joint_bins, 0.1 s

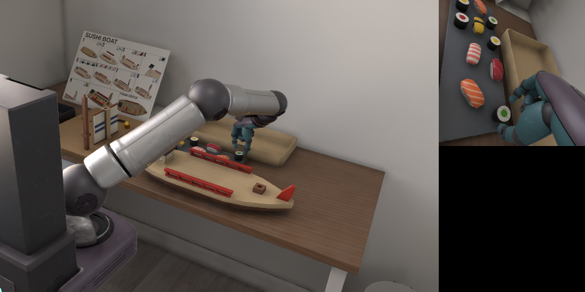R joints 35 58 31 54 12 65 -83, 683 -118 52, 0 1 -100, 51 86 0, 24, tips 15 20 125, 16 74 126, 6 43 74, -10 40 66, -21 40 60. Torso joints 505. Base. Camera -534 -589 721, 81 37 -46, 46 -88 10

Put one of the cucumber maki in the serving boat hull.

128 129 128 130 128 125 127 65 128 128 128 128 128 128 128 128 128 128 128 128 128 128 128 128 128 128 128
